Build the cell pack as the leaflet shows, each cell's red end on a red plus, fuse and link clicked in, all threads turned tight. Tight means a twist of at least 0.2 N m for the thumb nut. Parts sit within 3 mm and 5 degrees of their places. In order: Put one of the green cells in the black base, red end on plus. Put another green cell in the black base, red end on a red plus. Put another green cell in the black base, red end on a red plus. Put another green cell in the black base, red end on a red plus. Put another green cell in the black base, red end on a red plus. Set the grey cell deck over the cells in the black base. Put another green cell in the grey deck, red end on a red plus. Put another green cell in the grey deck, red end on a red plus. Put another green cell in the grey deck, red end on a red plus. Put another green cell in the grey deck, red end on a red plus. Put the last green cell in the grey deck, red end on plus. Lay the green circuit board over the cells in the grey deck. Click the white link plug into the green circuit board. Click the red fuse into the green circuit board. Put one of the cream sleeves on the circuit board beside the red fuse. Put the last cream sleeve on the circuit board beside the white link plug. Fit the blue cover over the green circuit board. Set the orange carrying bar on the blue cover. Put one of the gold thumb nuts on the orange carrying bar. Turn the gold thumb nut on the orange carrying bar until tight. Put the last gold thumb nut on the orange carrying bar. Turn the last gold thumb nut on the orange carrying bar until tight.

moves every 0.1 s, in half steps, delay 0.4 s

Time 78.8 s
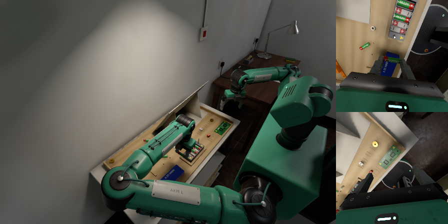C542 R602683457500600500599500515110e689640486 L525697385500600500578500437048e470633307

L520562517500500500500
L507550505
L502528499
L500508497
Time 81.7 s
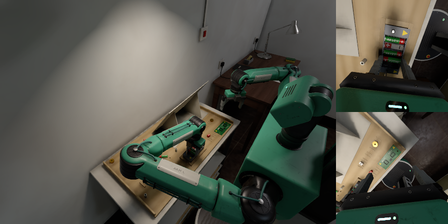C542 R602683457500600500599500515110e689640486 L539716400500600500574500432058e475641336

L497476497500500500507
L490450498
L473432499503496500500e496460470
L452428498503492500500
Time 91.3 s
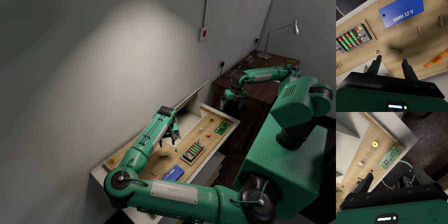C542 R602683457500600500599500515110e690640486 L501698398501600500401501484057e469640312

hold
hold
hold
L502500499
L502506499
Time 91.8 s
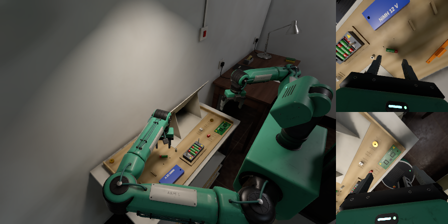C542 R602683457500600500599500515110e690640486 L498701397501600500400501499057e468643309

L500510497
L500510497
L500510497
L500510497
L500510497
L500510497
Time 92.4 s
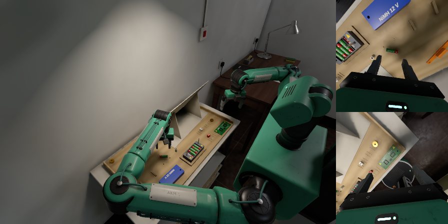C542 R602683457500600500599500515110e690640486 L498703397501600500400501499057e468644309

L500510497
L500510497
L502510499
L502510499
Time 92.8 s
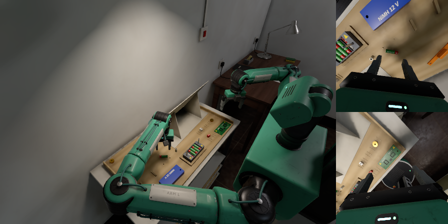C542 R602683457500600500599500515110e690640486 L498705397501600500400501499057e468645309

L500510497
L500510497
L500510497
L502510499
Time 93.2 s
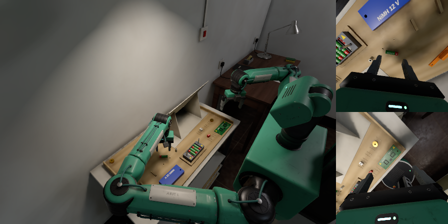C542 R602683457500600500599500515110e690640486 L498708397501600500400501499057e468647309

L502510499
L499510498
L499510498
L500510497
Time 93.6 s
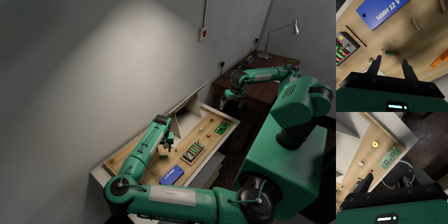C542 R602683457500600500599500515110e690640486 L498710397501600500400501499057e468648309

L500512497
L500512497e501498504
L500510497e501498504
L502508499
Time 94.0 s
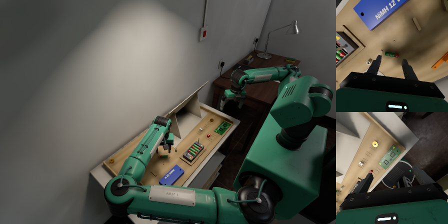C542 R602683457500600500599500515110e690640486 L498712397501600500400501499057e468649310

L500510497
L500510497
L500510497
L502510499
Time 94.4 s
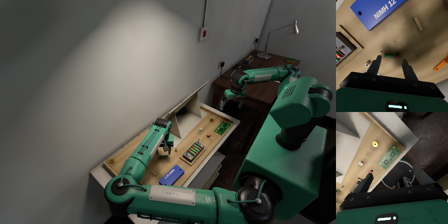C542 R602683457500600500599500515110e689640486 L498715397501600500400501499057e468650310

L500512497
L500510497
L500510497
L502510499
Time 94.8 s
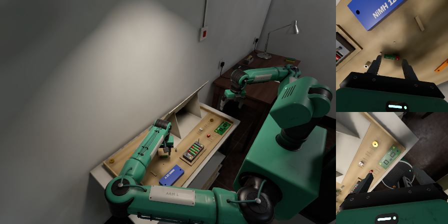C542 R602683457500600500599500515110e689640486 L498718397501600500400501499057e468651310

L502510499
L502510499
L500510497
L500508497
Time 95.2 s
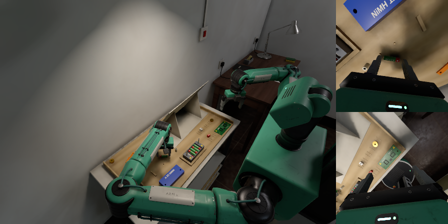C542 R602683457500600500599500515110e689640486 L498720397501600500400501499057e468652310

L499504498
hold
hold
L500498497501500502487
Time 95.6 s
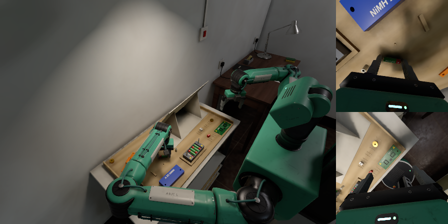C542 R602683457500600500599500515110e689640486 L498722397501600500400501499057e468654310

hold
hold
hold
L502498499500500500495
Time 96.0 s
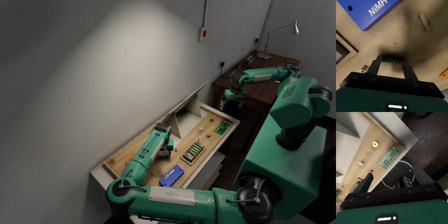C542 R602683457500600500599500515110e689640486 L498723397501600500400501499057e468654310

hold
hold
L504480489500486500500
L509462477500470500500
L515448462500450500500
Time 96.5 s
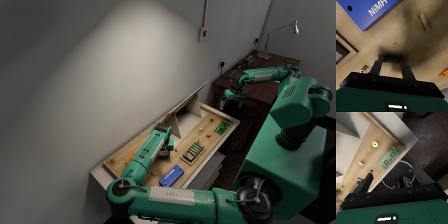C542 R602683457500600500599500515110e689640486 L498723397500600500400500499048e468654310

L523444452500434500500e498472463
L535444458500424500500e499468474
L547450472500420500500e502470496
L555460491500418500500
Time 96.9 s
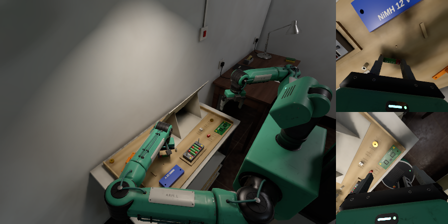C542 R602683457500600500599500515110e689640486 L499718394500600500401500484048e468652308

L558466507502418499500
L558472517502418499500
L558476519500418500500e505480550
L559478524500418500500e509476558
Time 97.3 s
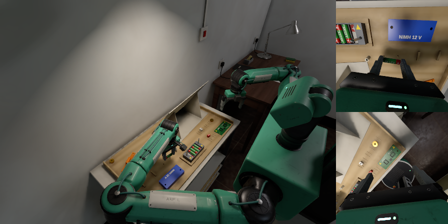C542 R602683457500600500599500515110e690640486 L506709387500600500420500440048e468646303

L559480527502418499500e513478559
L560482528502418499500e514480561
L561484527500420500500e517480564
L559492524500428500500e517484558
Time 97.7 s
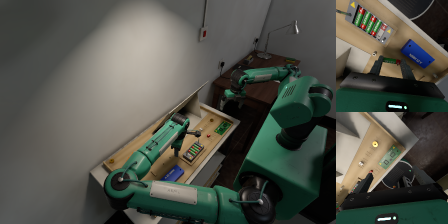C542 R602683457500600500599500515110e689640486 L519702391500600500476500403048e469642312

L552504519502434499500e518496553
L531524506502442499500e507508528
L509544492502450499500e499516506
L497554487502462499500e493530495
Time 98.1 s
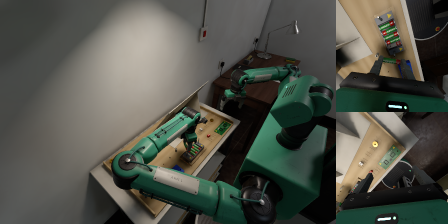C542 R602683457500600500599500515110e690640486 L532698397500600500534500406048e472637325

L494550489500474500500e493528495
L498530494e497516500
L499510496501496502500
hold
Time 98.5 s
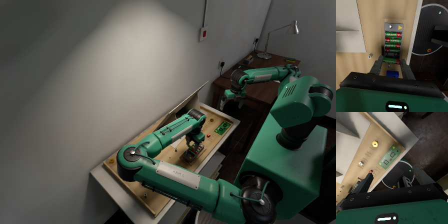C542 R602683457500600500599500515110e689640486 L537705398500600500568500427048e474638332

L500498497500500500500
L500500497
L500510497
L500518497
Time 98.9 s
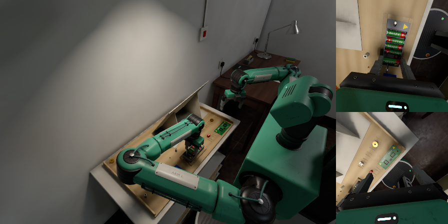C542 R602683457500600500599500515110e690640486 L537711397500600500574500433048e473641331

L500524497500498500500
L499522498
L502514499
hold
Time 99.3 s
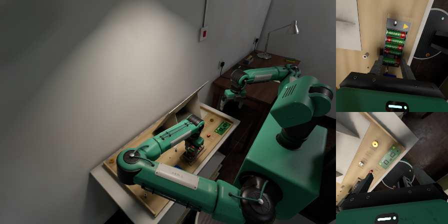C542 R602683457500600500599500515110e689640486 L537712397500600500574500433048e473642331

L500498497
hold
L500498497500500500510
L500498497500500500509
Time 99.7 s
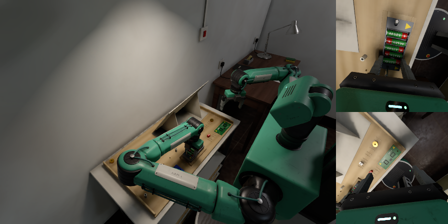C542 R602683457500600500599500515110e689640486 L537716397500600500575500434048e473645332

hold
hold
hold
hold
R497500497500516500461 L485482492
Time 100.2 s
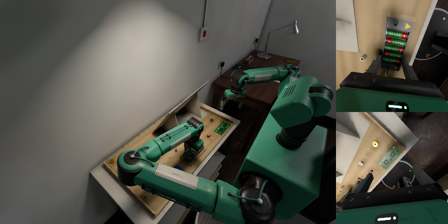C542 R602683457500600500599500515110e689640486 L537716397500600500575500433058e473645332

R496504498500534500500 L466466481
R495512497500556500500 L432460468
R495520497500572500500 L400468461
R495524497500580500500 L378478466e484490399
R496524498500582500500 L371486477
R497524500498586501500e500498500 L368484485
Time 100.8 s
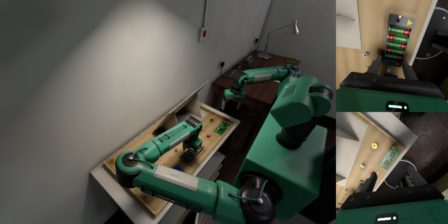C542 R601684458500600500600500503076e689640486 L533713396500600500575500434057e472643328

R497522500498586501500 L369476489
R496518498500586500500 L372466490
R496520498500584500500 L383466491
R497520500500586500500 L406476493
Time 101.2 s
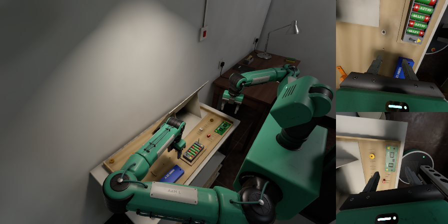C542 R600689457501600500586500449071e688641487 L509708389500600500575500433057e468641307

R497518500500586500500 L434488495
R497518500500586500500e494496502 L466496497e500494500
R498518501500584500500e497496503
R498518501500586500500e494496502
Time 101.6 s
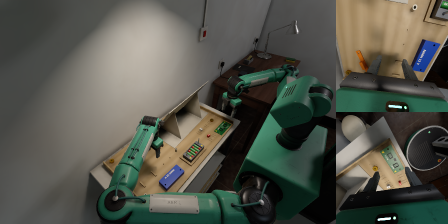C542 R599694458500600500539500408071e688641487 L482702388501600500575500433057e468641296

R498518501500586500500
R498518501500586500500
R497518497500584500500
R498518494501586502500
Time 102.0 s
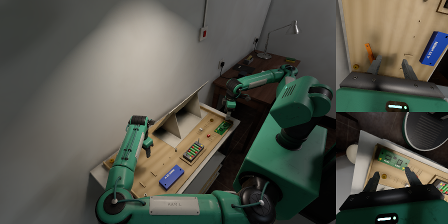C542 R598698458500600500478500402071e687641488 L473701387500600500575500433057e468640295

R495518491500584500500e487494506
R497518490498584501500e487492503
R497518490500586500500
R498520491500586500500
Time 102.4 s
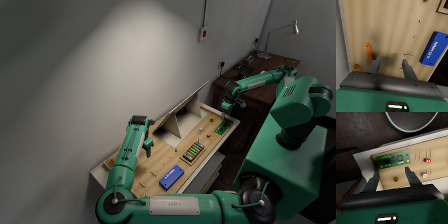C542 R598703458500600500424500435071e686642488 L473701387500600500575500433057e468640295

R498524494500584500500
R499526496498582501500
R501526494498578501500
R502522496500564500500e487498503
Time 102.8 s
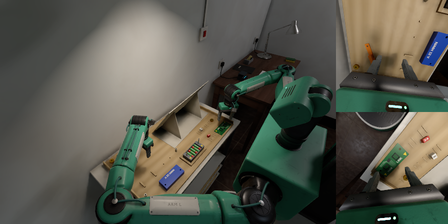C542 R597707457500600500400500492071e684641489 L473701387500600500575500433057e468640295

R500516497500544500500
R499506498500524500500
hold
R502498499
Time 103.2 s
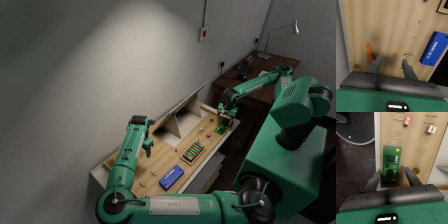C542 R597713456500600500413500550071e683643490 L473701387500600500575500433057e468640295

R502498499500500500500
hold
hold
hold
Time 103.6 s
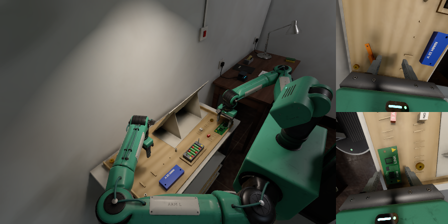C542 R597715456500600500426500567071e682643490 L473701387500600500575500433057e468640295

R502498499
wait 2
R506518498
R509538498500498500500
R507544496
R503536497
R502526499
R500514500e494514502
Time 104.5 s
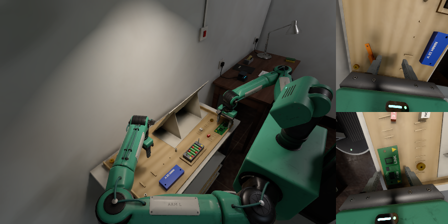C542 R597716456500600500426500567071e682643490 L473701387500600500575500433057e468640295

hold
R502500499
hold
hold
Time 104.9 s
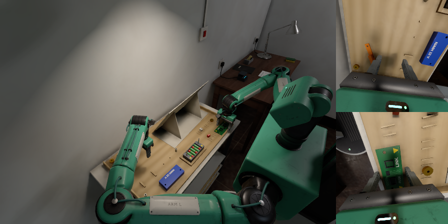C542 R598725456500600500425500567071e681646490 L473701387500600500575500433057e468640295

hold
R500502497
R500504497
hold
R502498499
hold
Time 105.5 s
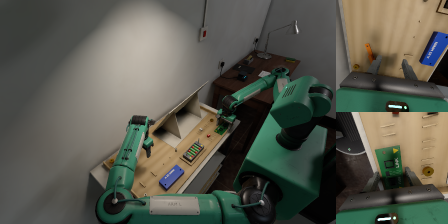C542 R598726456500600500425500567071e681647490 L473701387500600500575500433057e468640295

hold
hold
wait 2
R499498498500500500479
hold
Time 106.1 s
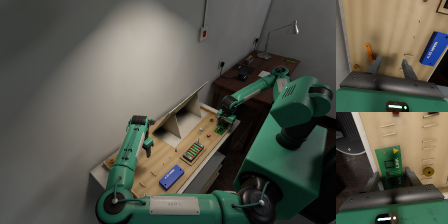C542 R598726456500600500425501567071e681647491 L473701387500600500575500433057e468640295

R502498499
hold
hold
hold
R492484491501488502490
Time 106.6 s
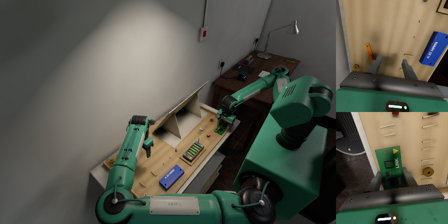C542 R598726456500600499425501567057e681647491 L473701387500600500575500433057e468640295

R480468483501472502500
R466456471500450500500
R457454461500434500500
R453456459500426500500e420462517
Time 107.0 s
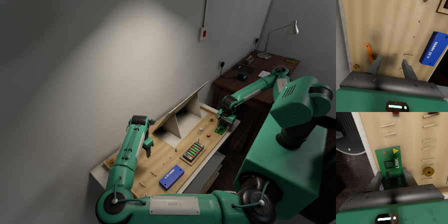C542 R598726456500600500425500566057e681647490 L473701387500600500575500433057e468640295

R453460459500422500500e421460514
R457464461501422502500e423466507
R457466461501420502500e427472506
R459468464500420500500e429474502
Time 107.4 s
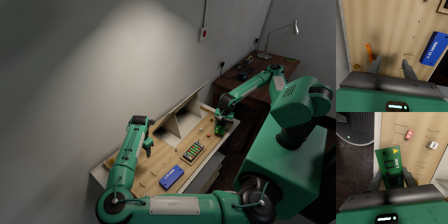C542 R590717449500600500405500531057e672643493 L473701387500600500575500433057e468640295

R459470464500420500500e432476499
R461470465501420502500e435480497
R462472464501422502500e439478496
R467478460500422500500e438482494
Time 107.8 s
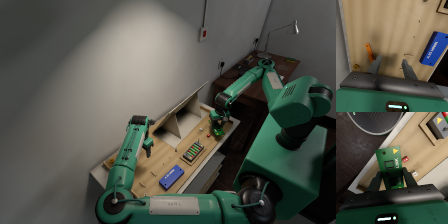C542 R581710442500600500402500481057e656635495 L473701387500600500575500433057e468640295

R469484456500422500500e433490491
R466488453498420501500e431496489
R463492453498420501500e429496486
R462492454500420500500e428496485
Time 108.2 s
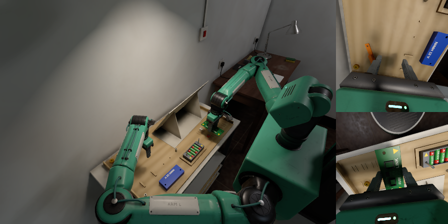C542 R572704434500600500434500425057e642630495 L473701387500600500575500433057e468640295

R460492452501422502500e427496481
R458492449501420502500e425498479
R454492447500420500500e423502476
R451494444500424500500e420504470
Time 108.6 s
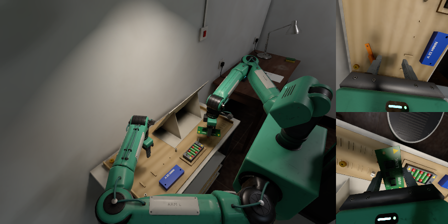C542 R565702425500600499480499402057e627628493 L473701387500600500575500433057e468640295

R451500444498428501500e425510469
R463510455498442501500
R476518471500460500500
R488514486501480502500
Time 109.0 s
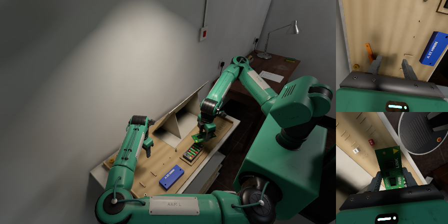C542 R554700413501600500544500410057e611627488 L473701387500600500575500433057e468640295

hold
hold
hold
hold
